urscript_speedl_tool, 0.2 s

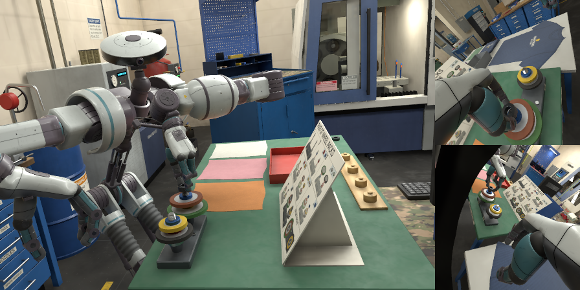R -328 320 581, 0 100 -1, 80 1 60, 58, tips 21 18 154, 30 97 155, 6 97 155. L -143 389 980, 0 100 0, -53 0 85, 18, tips 21 -30 153, 23 -82 155, 9 -56 79. Base. Camera 546, -3 28 96, 99 11 0

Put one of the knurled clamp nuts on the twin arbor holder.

speedl(in_tool([0.000, 0.000, 0.000, 0.00, 0.00, 0.00]), a=5) # right
rq_move(129) # right
set_thumb([0.000, 0.000, 0.000]) # right
set_index([0.000, 0.000, 0.000]) # right
set_middle([0.000, 0.000, 0.000]) # right
speedl(in_tool([0.000, -0.001, 0.009, 0.00, 0.00, 0.00]), a=5) # left
rq_move(249) # left
set_thumb([0.000, 0.000, 0.000]) # left
set_index([0.000, 0.000, 0.000]) # left
set_middle([0.000, 0.000, 0.000]) # left
set_base([0.000, 0.000, 0.00])
